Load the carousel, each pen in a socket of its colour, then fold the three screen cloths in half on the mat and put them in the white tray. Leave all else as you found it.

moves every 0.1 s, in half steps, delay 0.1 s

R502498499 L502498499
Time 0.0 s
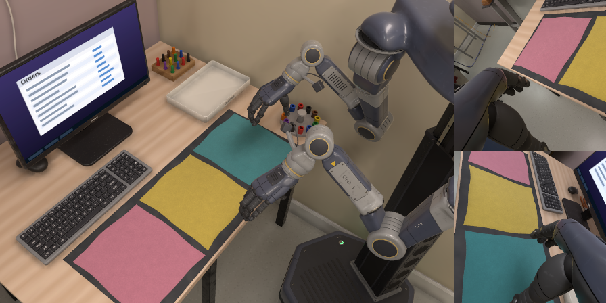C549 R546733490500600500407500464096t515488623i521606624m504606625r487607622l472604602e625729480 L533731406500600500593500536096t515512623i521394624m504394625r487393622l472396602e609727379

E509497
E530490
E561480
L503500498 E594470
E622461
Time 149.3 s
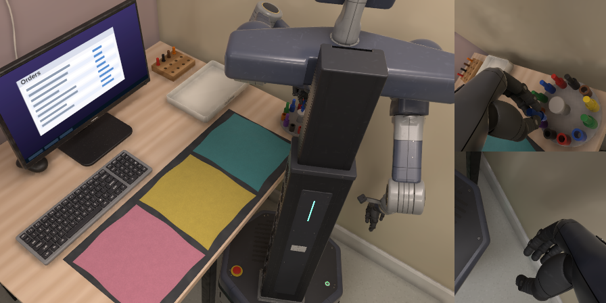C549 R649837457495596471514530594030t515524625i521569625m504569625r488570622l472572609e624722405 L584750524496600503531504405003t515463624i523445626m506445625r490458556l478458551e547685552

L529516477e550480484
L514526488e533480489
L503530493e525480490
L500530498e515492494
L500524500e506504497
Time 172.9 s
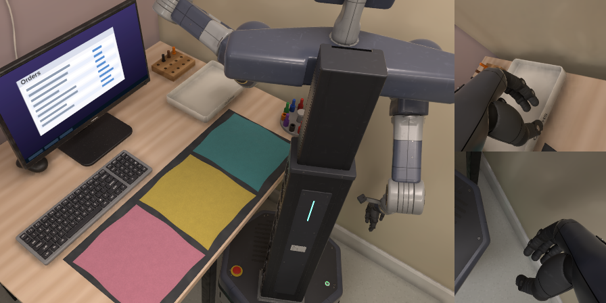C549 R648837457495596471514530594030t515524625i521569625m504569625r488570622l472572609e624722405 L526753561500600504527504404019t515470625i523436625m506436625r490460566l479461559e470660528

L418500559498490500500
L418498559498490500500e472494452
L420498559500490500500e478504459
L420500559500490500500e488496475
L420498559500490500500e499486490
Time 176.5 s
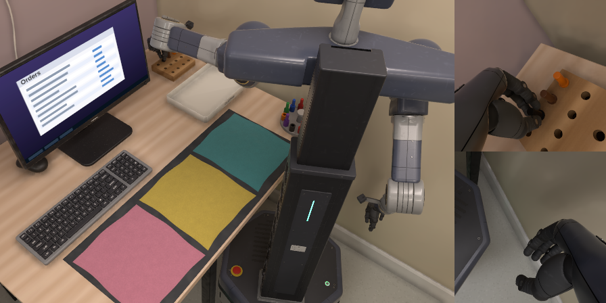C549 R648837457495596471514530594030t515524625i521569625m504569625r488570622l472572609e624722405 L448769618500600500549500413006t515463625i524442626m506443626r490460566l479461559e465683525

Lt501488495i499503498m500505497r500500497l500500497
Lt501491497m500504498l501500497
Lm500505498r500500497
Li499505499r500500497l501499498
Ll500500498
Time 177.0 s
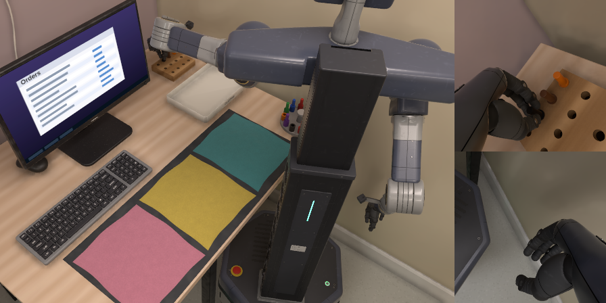C549 R648837457495596471514530594030t515524625i521569625m504569625r488570622l472572609e624722405 L448769618500600500549500413004t515461624i524442625m506444625r491460562l479461556e465683525

Lr500500497l500500498
Li499504499r500500497l500500498
hold
hold
L504496497m500504498r499499499l500499498
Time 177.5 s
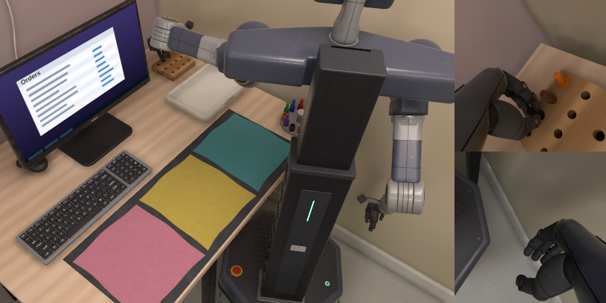C549 R648837457495596471514530594030t515524625i521569625m504569625r488570622l472572609e624722405 L448769618500600500549500413004t515462624i523442626m506444625r491460559l479460553e465683525

hold
hold
Lr500499499l500499499
hold
L502496498
L502492498r500499499
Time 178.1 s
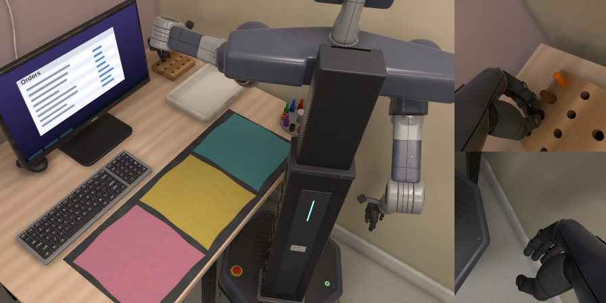C549 R648837457495596471514530594030t515524625i521569625m504569625r488570622l472572609e624722405 L448769618500600500549500413004t515462624i523442626m506444625r490458557l478459551e465683524

L502484498
L502478498
L502470498
L502460498
L502452498
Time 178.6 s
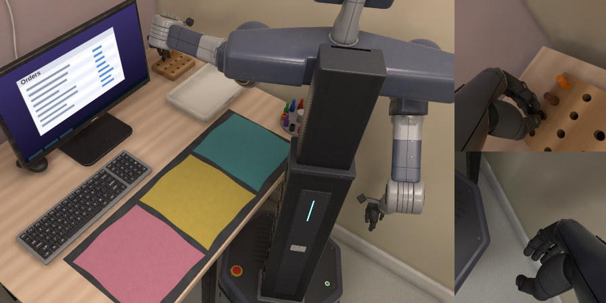C549 R648837457495596471514530594030t515524625i521569625m504569625r488570622l472572609e624722405 L448764618500600500549500413004t515462624i523442626m506444625r490458556l478459551e464679523

L503446495e495462493
L514446488
L531456475
L547468463
L560476455
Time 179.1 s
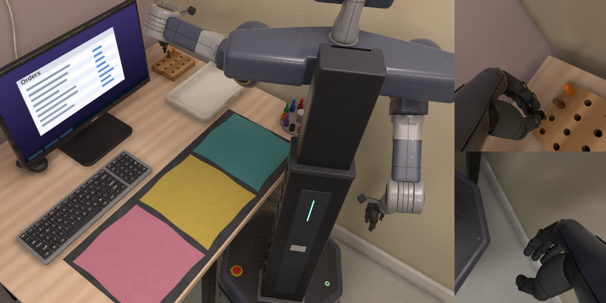C549 R648837457495596471514530594030t515524625i521569625m504569625r488570622l472572609e624722405 L453752614500600500549500413004t515462624i523442626m506444625r490458556l478459551e461667518

L567484447t500491497i499505498e497450478
L570488443498504500500t500490497i499506498e499456480
L574490442498508500500t500488496m500505498r500499499e487486468
L578494442500516500500
L578498440502522500500i499506498
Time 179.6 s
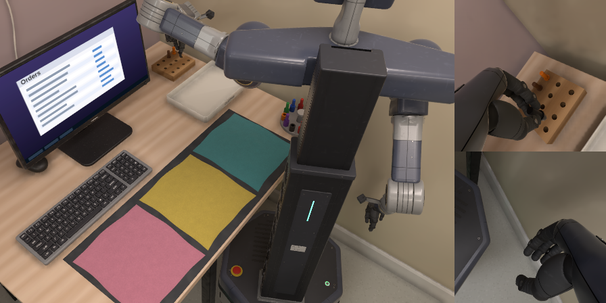C549 R648837457495596471514530594030t515524625i521569625m504569625r488570622l472572609e624722405 L472748600499600500545500411003t515461624i523442625m506444625r490457556l478459551e459659510

L578500438502524500500t500489497
L580500437500526498500e492490473
L582500437500526498500e495496481
L580500437500526500500e493500481
L580502437500526500500e496506488
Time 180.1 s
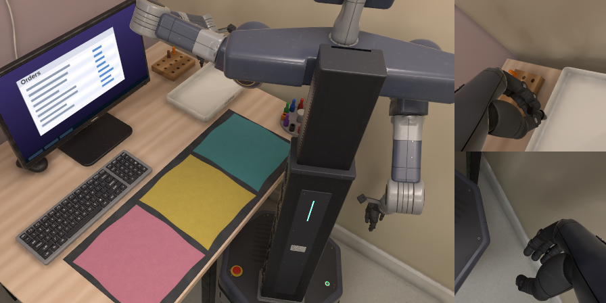C549 R648837457495596471514530594030t515524625i521569625m504569625r488570622l472572609e624722405 L494748583500600502523502403003t515461625i524442625m507444626r490457556l478459551e456658503

L580502437500526500500e495510491
L580502439500526500500e495512497
L580500439502526500500e496518499
L580500437502526500500e499520504
L580502437500526500500e500524514
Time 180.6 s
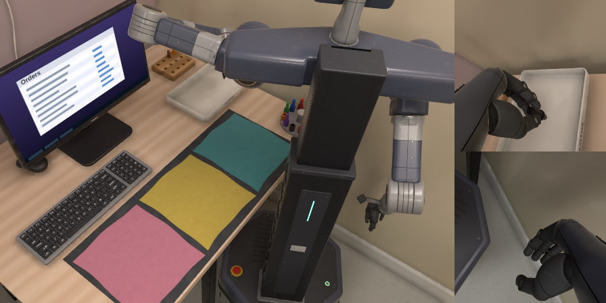C549 R648837457495596471514530595030t515524625i521569625m504569625r488570622l472572609e624722405 L515748566500600503498503400003t515461625i524442625m507444626r490457556l478459551e455663502

L580502437500528500500e503526522
L580500439500526500500e504532530
L580500439500526500500e512536541
L580502437500526500500e516538550
L580502437502526500500e525546561
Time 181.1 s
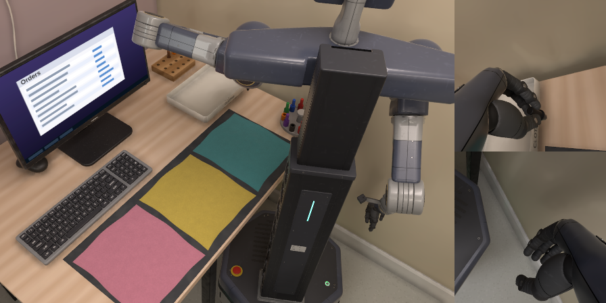C549 R648837457495596471514530595030t515524625i521569625m504569625r488570622l472572609e624722405 L535749551500600504475504403003t515461625i524442625m507444626r490457556l478459551e456670509

L580502439502526500500e537552569
L578502440500526500500e551558573
L574502442500522500500e562562576
L569500445500516500500e574564576
L564502452500510500500
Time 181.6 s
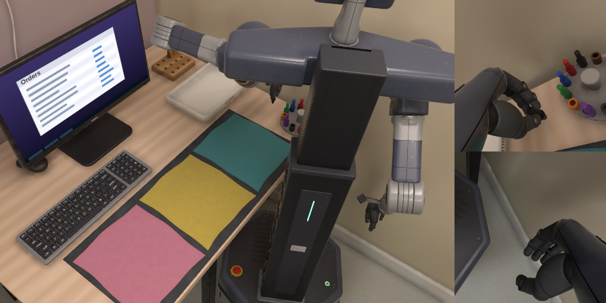C549 R648837457495596471514530595030t515524625i521569625m504569625r488570622l472572609e624722405 L558749533502600505452505412003t515461625i524442625m507444626r490457556l478459551e472688532

L558502457500506500500
L551504460
L541508465
L531516475
L518524485
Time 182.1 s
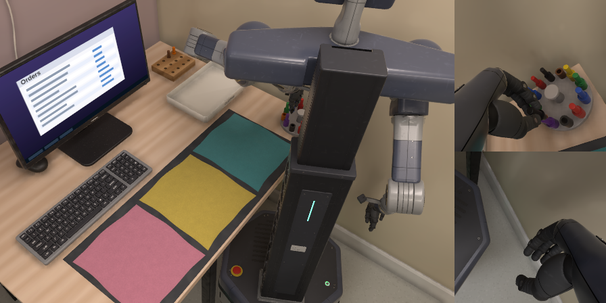C549 R649837457495596471514530594030t515524625i521569625m504569625r488570622l472572609e624722405 L571750523502600504449505414003t515461625i524442625m507444626r490457556l478459551e491703541

L507528493
L501530496e504502501
L500528498t501489496
L500518500
L500510498
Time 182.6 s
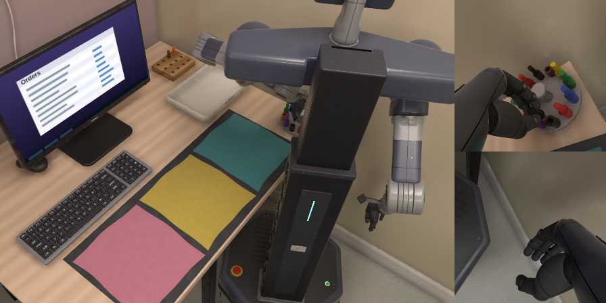C549 R648837457495596471514530595030t515524625i521569625m504569625r488570622l472572609e624722405 L574758521502600505449505414003t515461625i524442625m507444626r490457556l478459551e495707542

L500504498
hold
Lt501491497i499505498m499505498
Lt501493498i499504498m499504498
hold
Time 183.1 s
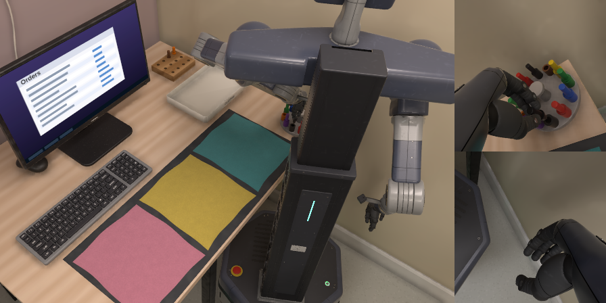C549 R648837457495596471514530595030t515524625i521569625m504569625r488570622l472572609e624722405 L574759521502600504449505414003t515461624i524442625m506444625r490457556l478459551e495707541

hold
L498500500m500503499
hold
hold
hold
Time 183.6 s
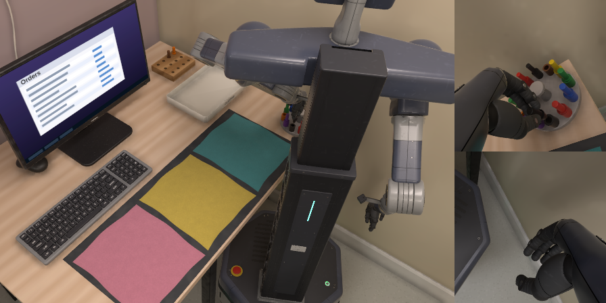C549 R648837457495596471514530595030t515524625i521569625m504569625r488570622l472572609e624722405 L574759522502600504449505414004t515462625i524442625m506444626r490457556l478459551e495707541

L500502498
L500506498500500502500
L500510500499500504500
L498512500499500504500
L498512500499500504500
L500512500
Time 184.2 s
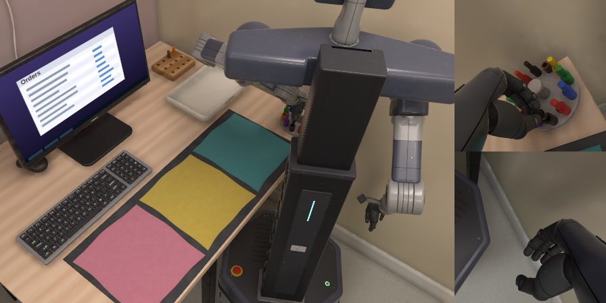C549 R648837457495596471514530595030t515524625i521569625m504569625r488570622l472572609e624722405 L573762522499600504449503414004t515462625i524442625m506444626r490457556l478459551e496708541

L500512498
L500510498
L500510500
L500512500
L500512498
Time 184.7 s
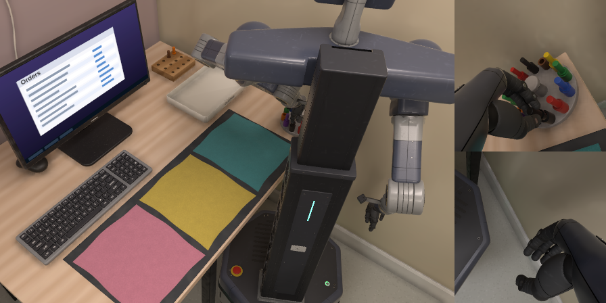C549 R648837457495596471514530595030t515524625i521569625m504569625r488570622l472572609e624722405 L573765522498600503449502414004t515462625i524442625m506444626r490457556l478459551e496709541

L500510498
L500506500
L500504500
hold
hold
